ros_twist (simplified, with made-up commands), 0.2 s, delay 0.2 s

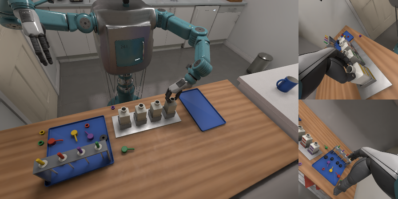R 373 -416 395, 0 0 -100, 100 0 0, 96, tips 15 -12 123, 24 105 124, 6 106 125. L 573 81 148, 2 0 -100, 3 100 0, 22, tips 15 -28 124, 24 -64 125, 6 -64 125. Base. Camera 959 -300 710, -57 35 -75, 42 90 10

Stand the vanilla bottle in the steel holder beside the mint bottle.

right_twist: {linear: {x: 0.000, y: 0.000, z: 0.000}, angular: {x: 0.00, y: 0.00, z: 0.00}}
right_gripper: {position: 0.096}
right_thumb: {thumb_x: 0.000, thumb_y: 0.000, thumb_z: 0.000}
right_index: {index_x: 0.000, index_y: 0.000, index_z: 0.000}
right_middle: {middle_x: 0.000, middle_y: 0.000, middle_z: 0.000}
left_twist: {linear: {x: -0.004, y: 0.004, z: 0.060}, angular: {x: 0.00, y: 0.00, z: 0.06}}
left_gripper: {position: 0.025}
left_thumb: {thumb_x: 0.001, thumb_y: 0.008, thumb_z: 0.001}
left_index: {index_x: 0.001, index_y: -0.009, index_z: 0.001}
left_middle: {middle_x: 0.000, middle_y: -0.007, middle_z: 0.001}
cmd_vel: {linear: {x: 0.000, y: 0.000}, angular: {z: 0.00}}
